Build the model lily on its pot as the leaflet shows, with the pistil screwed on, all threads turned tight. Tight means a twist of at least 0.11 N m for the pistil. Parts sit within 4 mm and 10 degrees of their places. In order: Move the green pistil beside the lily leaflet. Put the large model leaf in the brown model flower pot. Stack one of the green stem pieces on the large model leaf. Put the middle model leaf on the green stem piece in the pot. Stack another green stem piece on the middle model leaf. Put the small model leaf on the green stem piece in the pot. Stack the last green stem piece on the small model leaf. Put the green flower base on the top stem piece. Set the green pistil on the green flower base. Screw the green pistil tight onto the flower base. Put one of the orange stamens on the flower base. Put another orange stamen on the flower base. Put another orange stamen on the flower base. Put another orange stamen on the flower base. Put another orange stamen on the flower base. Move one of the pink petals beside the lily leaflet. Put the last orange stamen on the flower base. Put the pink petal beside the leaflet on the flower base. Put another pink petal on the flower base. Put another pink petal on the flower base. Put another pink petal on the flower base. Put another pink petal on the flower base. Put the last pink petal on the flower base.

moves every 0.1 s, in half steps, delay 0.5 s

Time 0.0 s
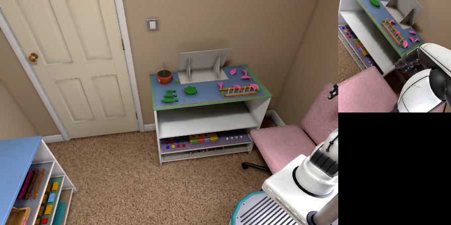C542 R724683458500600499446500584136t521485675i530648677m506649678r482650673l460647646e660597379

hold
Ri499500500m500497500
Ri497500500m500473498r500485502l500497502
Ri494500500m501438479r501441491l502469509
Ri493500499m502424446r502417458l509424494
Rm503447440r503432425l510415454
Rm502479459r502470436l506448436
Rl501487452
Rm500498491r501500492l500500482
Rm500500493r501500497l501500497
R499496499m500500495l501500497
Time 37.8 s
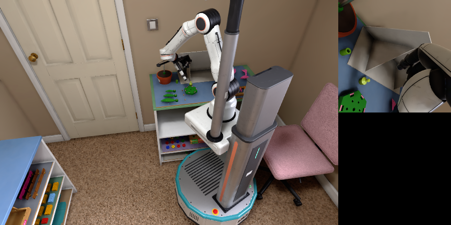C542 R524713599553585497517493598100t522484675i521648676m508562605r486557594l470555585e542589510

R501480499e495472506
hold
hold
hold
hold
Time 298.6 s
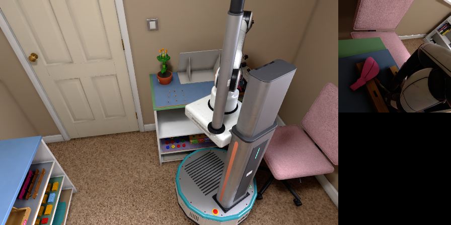C542 R645750588499600499568500426000t521551677i523581678m509562605r486557593l470556585e596604550

Rt500505498i501492497m500500495r500500496l500500496
Rt500505499r500500496
Rm500500495r500500496l501501496
hold
Rt500500499i500499500m500500499r500500499l501500500
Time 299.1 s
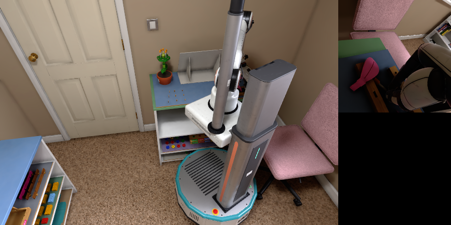C542 R645750588499600499568500426000t522558677i523577679m509562605r486557593l470556584e596604550

Rt500496500i499504501m500500503r500500503l500500502
Rt500493500i499507500m500500507
Rt500493501i499507501m500499505r500500503l500500502
Ri499507500m500500503r500500503l500500502
Ri499506501m500500502r500500503l500500503
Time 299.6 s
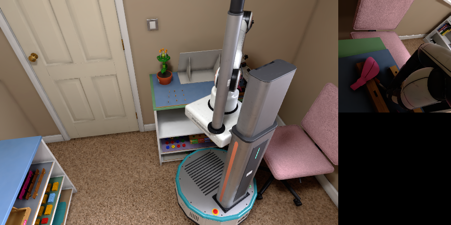C542 R645750588499600499568500426000t521560676i524573678m509562598r486557588l470556579e596604550

R500502497m500500501
R499504499l501499501
R499506499l501499501
R500508497
hold
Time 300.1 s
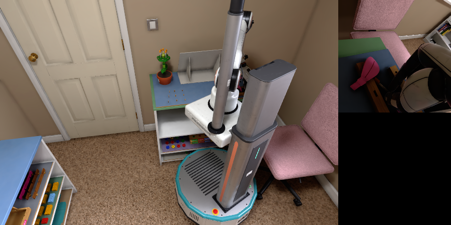C542 R645751588499600499568500426000t521553677i523580678m509562605r486557592l470556583e596604550

hold
R499504499t500497500i499505501
R499500499t500500499i500501501
Rt500504499i500498499m500500499r500500499l500500499
R500500497t501506499i501496499m500500496r500500496l500500497
Ri500497499m500499495l501500496
Rt500502500m500500495r500500496l501501496
Rm500500495r500501496l501501497
Ri500499500l500501497
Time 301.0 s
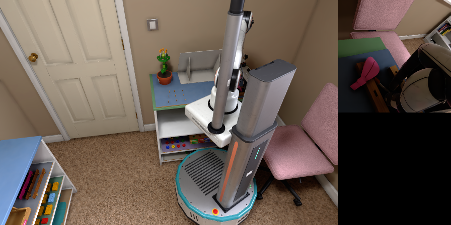C542 R645750588499600499568500426000t521552676i523581678m509562605r486557594l470555585e596604550

Rt500501500m500500497r499501497
Rr499502498l500501498
Ri500499500
Rt500501500m500500499r500501499
Rt500502500i500499500
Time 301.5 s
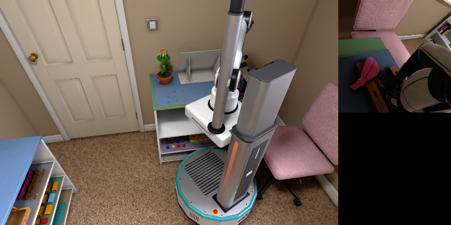C542 R645751588499600499568500426000t522557676i523578677m509562598r486557587l470557579e596604550

Ri500498499
hold
Rt500502499
Rt500501499i500499500
Rt500500501i500502501m500500510r500498509l500498508
Rt499502501i500499501
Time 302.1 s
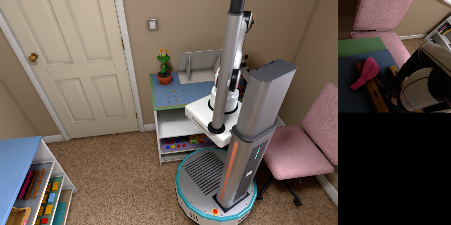C542 R645751588499600499568500426000t522558676i523577678m509562596r486559585l470558577e596604550

Ri500498501
Ri500496501
R497498497t500503499i500498499m500500499r500501499l501500499
R496496496t501504498i501497498m500500496r500501496l501501496
R494492495t501506498i501497498m500499495r500500496
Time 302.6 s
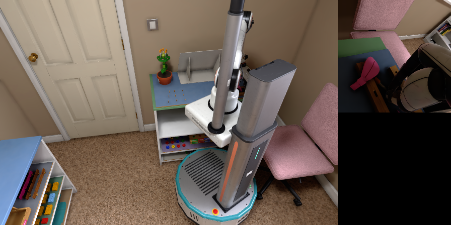C542 R645751588499600499568500426000t522558676i523577678m509562602r486557590l469556581e596604550

R494490495t500504499i500496499m500500495r500500496l501500496
R496488496i500496499m500500495r500500496l500500497
R497486497m500500496l500501497
R497490497m500500497r499501497l500501498
Rr499502498
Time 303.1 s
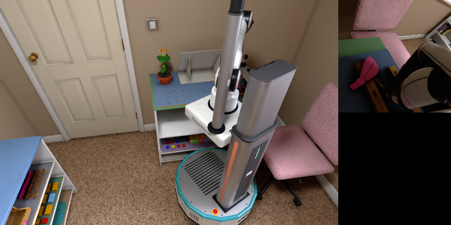C542 R645750588499600499568500426000t522560676i524575678m509562602r486557590l470556581e596603550

hold
Ri501496499
R499494499
R499476499t501504499
R497458494501504501500m500500501r500500501
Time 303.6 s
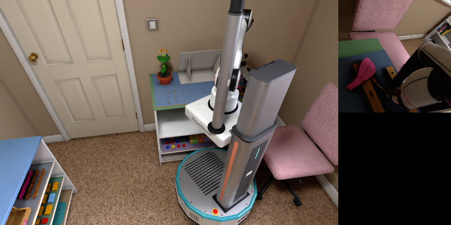C542 R644748587499600499568500426000t521559677i523576678m509562596r486559585l469557578e595601549

R486448468502524507500t501499499i500500499m500500503r500499502l501499502
R473450443502546515500t500491500i499507500m500500506r500500503l501498504
R469454439504556520500t500486500i498511500m500500503r500500503l500499506
R469460442507558522500i498510500m500500503r500500503l500499505
R469464448508558521500i499506500m499500503r500500503
R468466452509558519500r500500503
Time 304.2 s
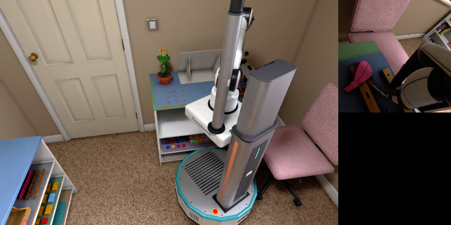C542 R642740585497600500562502422000t521559677i524577678m509562597r486558586l470557578e595596545

R467470462512556519500m500500503r500500503
R466474466514556518500m500500502r500499502
R466482478515558516500
R467490492518558513500
R476502511519558512500
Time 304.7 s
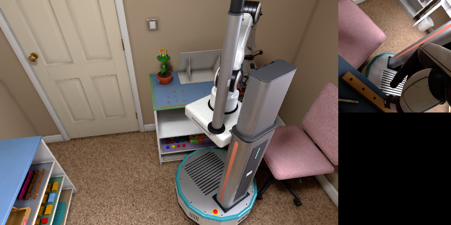C542 R634730572484598511517514402008t521545677i522587678m509562603r486558591l469555584e598588534

R489512527519556509500
R499522540520556507500
R507526546523556505500
R512528549523554502500
R517530553521554500500
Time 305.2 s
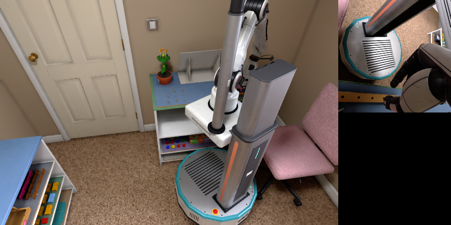C542 R626726568485593535463527411009t521545677i522588678m509562606r486557593l469555585e600580522

R517526550518544498500
R515522540514532496500
R508510521510516498500m499500500
R503502506
hold
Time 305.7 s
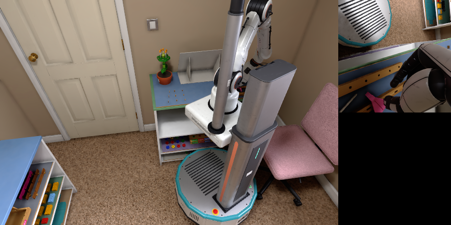C542 R629733583508583555421539453009t521545677i522588678m509562606r486557593l469555585e604582520

R499500499500500500500i501500500
hold
hold
R497520500499500499500
R496542502496498496500
